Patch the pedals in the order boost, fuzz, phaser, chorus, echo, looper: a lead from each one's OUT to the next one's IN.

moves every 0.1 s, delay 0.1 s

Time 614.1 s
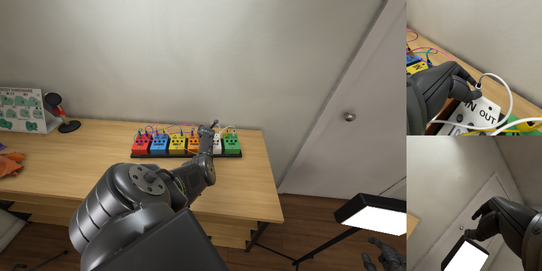C541 R584604270529557577520418554015t513520605i513559605m505536562r492534555l482532550e596583156 L507659435551567555576496435002t512472605i513452606m506462553r492464547l481465543e493610324 E554542

L499504499t506469484i506528484
L499505499i506529484
L499506498i506529483
L499507498
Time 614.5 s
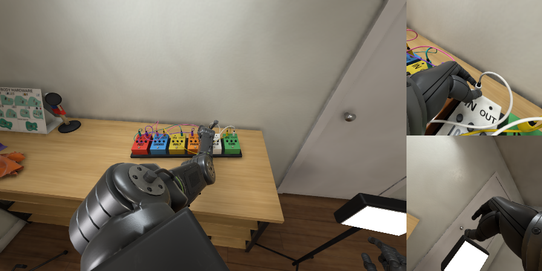C541 R584604270529557577520418554015t513520605i513559605m505536562r492534555l482532550e596583156 L507660436551566555576496435002t512471604i513452606m506462553r492464547l481465543e493610325 E554542

L500508499
L500508499
hold
hold
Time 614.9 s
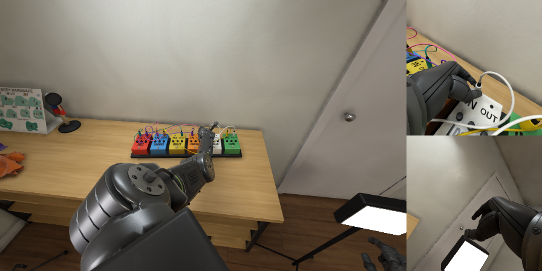C541 R584605270529557577520418554015t513520605i513559605m505536562r492534555l482532550e596583156 L507662436550566555576497435002t513472604i514452606m506462553r492464547l481465543e492609326 E554542

hold
hold
L499502499t502484494i503516494
L499501499t499500500i500501500
L499500499t500501500i499499500
